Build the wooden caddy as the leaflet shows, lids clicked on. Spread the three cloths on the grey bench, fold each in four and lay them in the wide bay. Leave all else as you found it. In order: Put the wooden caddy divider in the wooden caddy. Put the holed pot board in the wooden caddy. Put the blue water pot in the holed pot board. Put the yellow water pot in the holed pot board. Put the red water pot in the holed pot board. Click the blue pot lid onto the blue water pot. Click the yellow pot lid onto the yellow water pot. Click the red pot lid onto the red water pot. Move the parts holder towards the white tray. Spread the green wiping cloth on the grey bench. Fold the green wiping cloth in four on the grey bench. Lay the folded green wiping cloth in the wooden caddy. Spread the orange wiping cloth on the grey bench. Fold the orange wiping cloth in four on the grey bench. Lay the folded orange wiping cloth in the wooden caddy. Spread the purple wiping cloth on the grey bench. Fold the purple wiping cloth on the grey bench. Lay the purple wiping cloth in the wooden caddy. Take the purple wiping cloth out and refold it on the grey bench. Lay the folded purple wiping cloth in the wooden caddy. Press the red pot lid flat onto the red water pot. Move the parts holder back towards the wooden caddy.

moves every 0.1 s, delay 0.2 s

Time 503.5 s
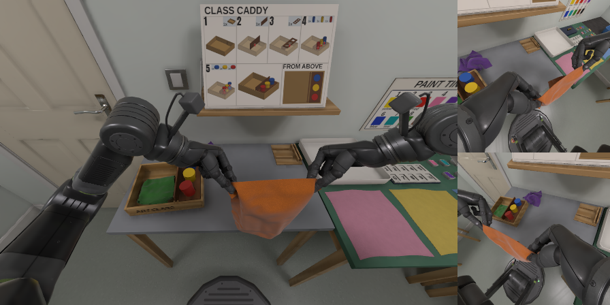C544 R546576305442569457473534590000t514539625i524547625m507549626r490543556l478542550e631569253 L499576304555569453468466412000t516461626i525451625m507450627r490457556l478458551e406588300 E500542

hold
hold
R498499500
hold
hold
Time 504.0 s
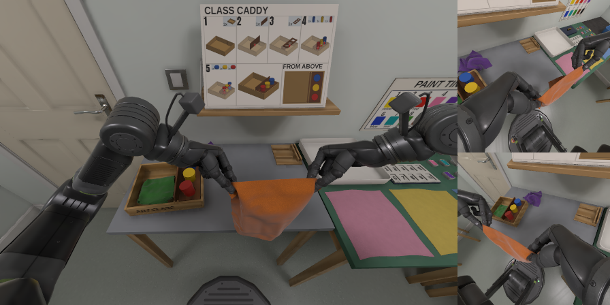C544 R546576305442569457473534590000t514539625i524547625m507549626r490543556l478542550e631569253 L499576304555569453468466412000t516461626i525451625m507450627r490457556l478458551e406588300 E500542

hold
hold
hold
hold
hold
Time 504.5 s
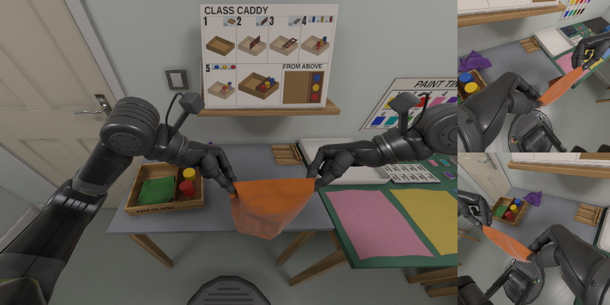C544 R546576305442569457473534590000t514539625i524547625m507549626r490543556l478542550e631569254 L499576304555569453468466412000t516461626i525451625m507450627r490457556l478458551e406588300 E500542

hold
B494500500
B481500500
B469500500
B465500500
B471500500
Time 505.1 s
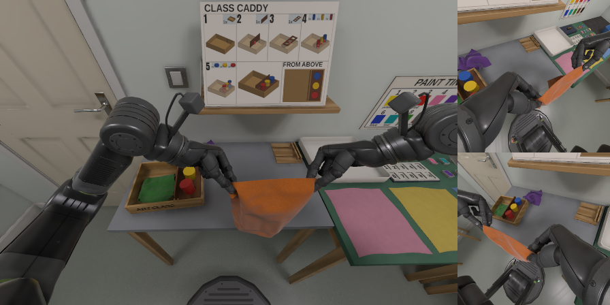C545 R546577304442569456473535590000t514539625i524547625m507549626r490543556l478542550e631569251 L499576304555569452468465412000t516461626i525451625m507450627r490457556l478458551e406588298 E500542

hold
hold
hold
R499501506
hold
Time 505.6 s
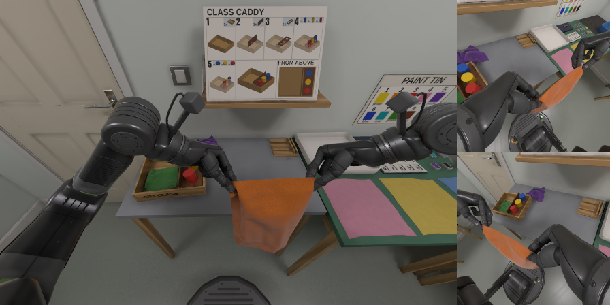C544 R546576306442569457473534590000t514539625i524547625m507549626r490543556l478542550e631570255 L499576305555569453468466412000t516461626i525451625m507450627r490457556l478458551e406589302 E500542

hold
hold
hold
hold
hold
